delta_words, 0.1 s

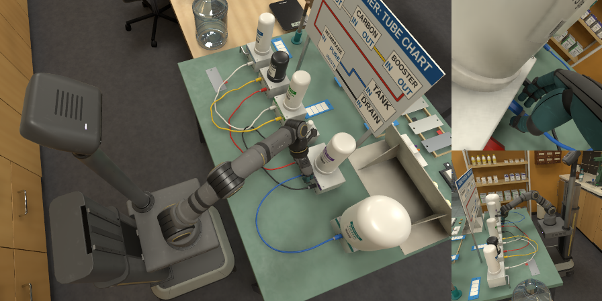R 298 994 356, 10 99 3, 32 0 -95, 24, tips 12 22 105, 20 58 105, 6 58 105. Base. Camera 1043, 0 91 41, 100 0 0

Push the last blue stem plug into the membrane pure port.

R left 9 up 25 near 3 ccw 1 open 1t500499500i500501500m500500500 B500500500
